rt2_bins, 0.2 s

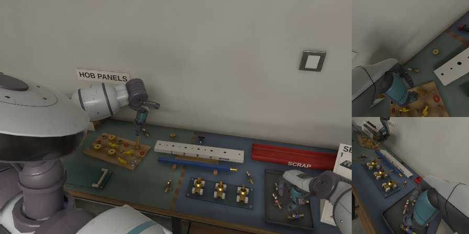R 689 -323 98, 3 12 -99, 70 70 11, 28, tips 21 24 153, 22 91 155, 9 54 93. L 696 385 109, -35 10 -93, -85 -44 28, 3, tips 29 -37 154, 30 -78 155, 8 -44 93. Base. Camera -62 -386 954, 66 47 -59, 56 -83 -3

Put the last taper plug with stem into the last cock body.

0 128 128 128 128 128 128 196 128 128 128 128 128 128 128 128 128 129 128 124 131 135 173 248 128 128 128 128 128 128 128 128 128 128 128 128
